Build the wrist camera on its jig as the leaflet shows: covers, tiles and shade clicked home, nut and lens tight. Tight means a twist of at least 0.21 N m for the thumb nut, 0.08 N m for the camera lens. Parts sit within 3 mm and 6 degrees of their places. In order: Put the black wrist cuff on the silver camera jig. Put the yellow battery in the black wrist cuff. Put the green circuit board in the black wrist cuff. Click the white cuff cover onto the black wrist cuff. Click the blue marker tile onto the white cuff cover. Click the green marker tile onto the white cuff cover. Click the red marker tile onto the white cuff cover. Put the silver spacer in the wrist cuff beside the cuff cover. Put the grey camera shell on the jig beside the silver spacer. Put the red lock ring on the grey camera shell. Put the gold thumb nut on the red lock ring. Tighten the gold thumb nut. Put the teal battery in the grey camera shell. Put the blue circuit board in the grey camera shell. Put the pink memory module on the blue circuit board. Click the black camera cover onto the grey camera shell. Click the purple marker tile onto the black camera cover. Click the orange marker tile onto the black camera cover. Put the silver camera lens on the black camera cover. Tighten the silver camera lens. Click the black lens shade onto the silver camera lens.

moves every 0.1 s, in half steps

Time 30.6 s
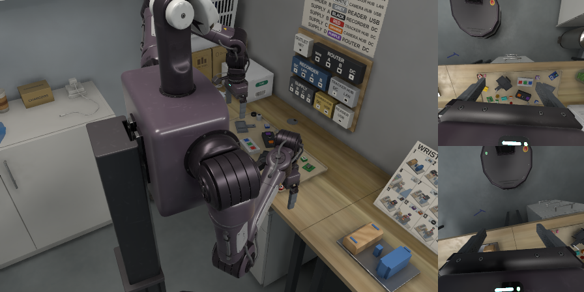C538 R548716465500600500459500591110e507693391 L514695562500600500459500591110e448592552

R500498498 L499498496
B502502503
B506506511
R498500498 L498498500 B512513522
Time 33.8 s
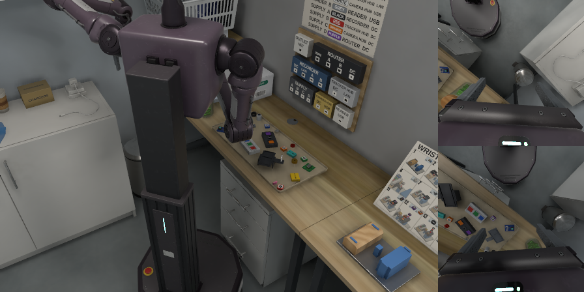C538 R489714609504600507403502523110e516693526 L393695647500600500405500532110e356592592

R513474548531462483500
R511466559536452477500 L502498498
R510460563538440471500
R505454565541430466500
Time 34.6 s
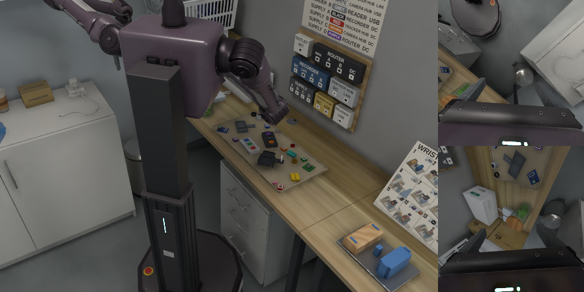C538 R489698633509574567443559443110e549682542 L393695647500600500405500532110e356592592

R503502497515404439500e605426521
R519520477506406437500e599418512
R542538458496410437500e593410501
R566550440486416440500e586406491
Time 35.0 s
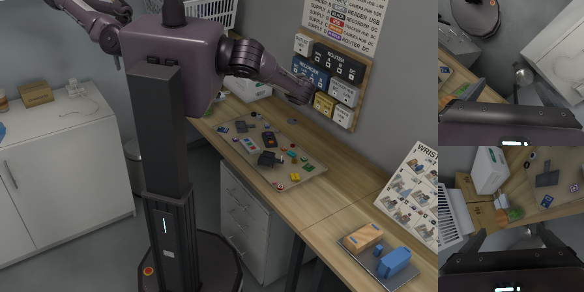C538 R496704627494572569522569431110e572664545 L393695647500600500405500532110e356592592

R589556424476422442500e578404480
R607556410469432447500e567406468
R618548399465442455500e556410456
R621538390460450462500e544420451
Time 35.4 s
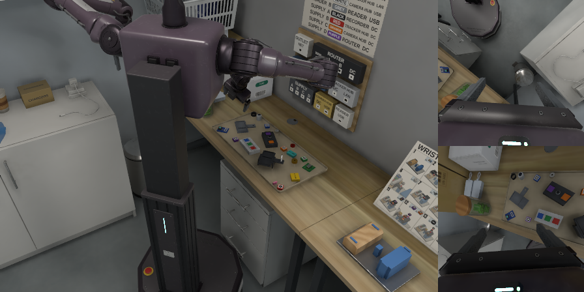C538 R519715607495588548575535444110e587643537 L393695647500600500405500532110e356592592

R615528383458458471500e533428447
R605516384458466479500e525436447
R589506387460474485500e519448450
R570500396465480490500e514458454
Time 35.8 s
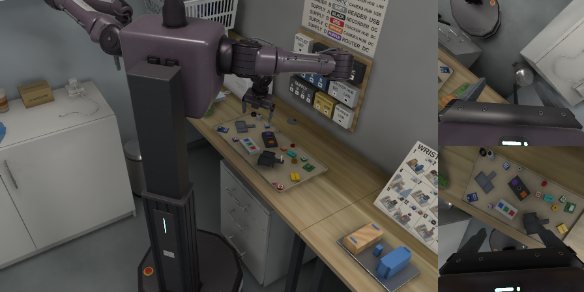C538 R541718583500598519590508458110e593629524 L393695647500600500405500532110e356592592

R555496407468484495500e509470459
R540494423473490500500e504482464
R525494441480494501500e504488474
R515496458488496501500e502488483
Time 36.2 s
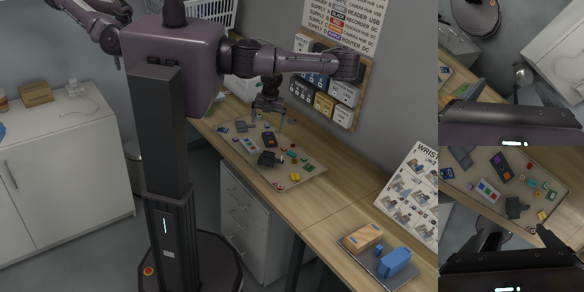C538 R549717568500600502593501464110e594624515 L393695647500600500405500532110e356592592

R509496475494498499500
hold
R500500498498500500500
hold
